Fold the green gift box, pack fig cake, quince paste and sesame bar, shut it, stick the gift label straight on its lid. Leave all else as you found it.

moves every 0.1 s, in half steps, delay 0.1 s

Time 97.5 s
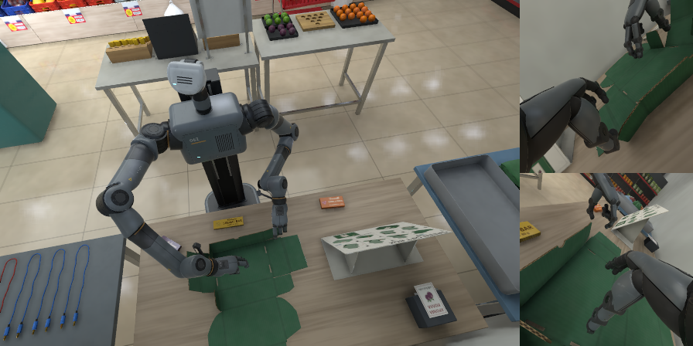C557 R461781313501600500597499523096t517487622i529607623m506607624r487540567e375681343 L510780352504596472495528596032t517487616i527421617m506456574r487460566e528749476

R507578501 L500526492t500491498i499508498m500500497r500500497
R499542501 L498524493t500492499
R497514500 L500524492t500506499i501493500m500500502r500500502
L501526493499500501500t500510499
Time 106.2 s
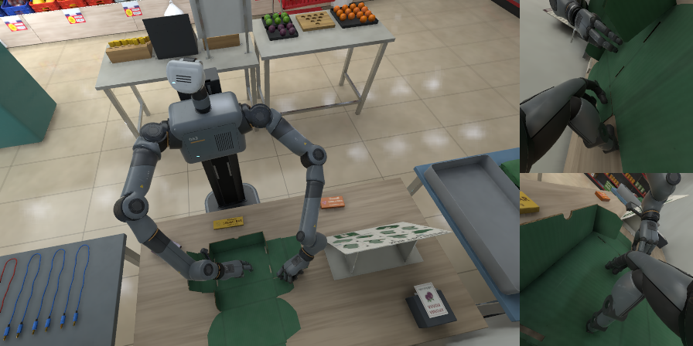C557 R462797314503600499597497524096t517486621i529607623m506608624r487540567e381697343 L522799306500590457590518539027t517483608i527424609m506456575r487459566e550722413

hold
L497512494
Rt501506501 L487510490
L480508486t501503501
L480510486t502501501
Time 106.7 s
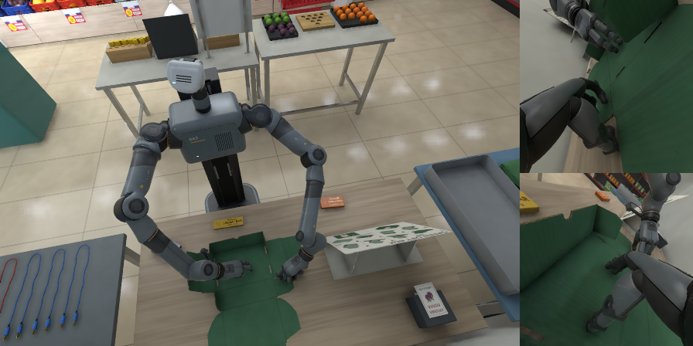C557 R462797314503600499597497524096t517486621i529607623m506607624r487540567e381697343 L521799306500590457590518540029t517485608i527424609m506456575r487459566e550722412

L487510488
R500540503 L490510490t501499500
Rt500507502m500500502 Lt501498500
L497512494
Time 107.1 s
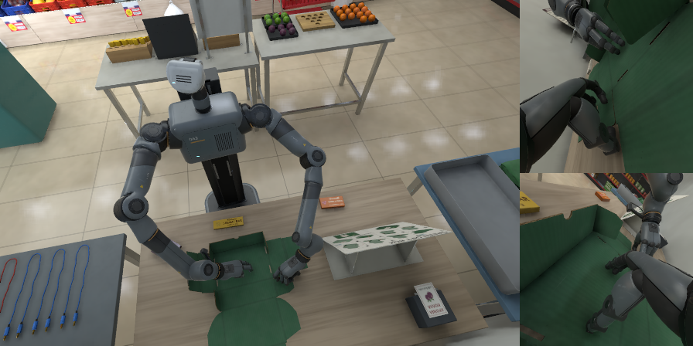C557 R462797313503600499597497524096t517486621i529607623m506608624r487540567e381697343 L518799304500590457590518540030t518486609i527424609m506456575r487459566e549723411

hold
Lt500498500
Rt501507501m500501502
Rt501506501 L500510494
Rt501506501 L496510493t501498500
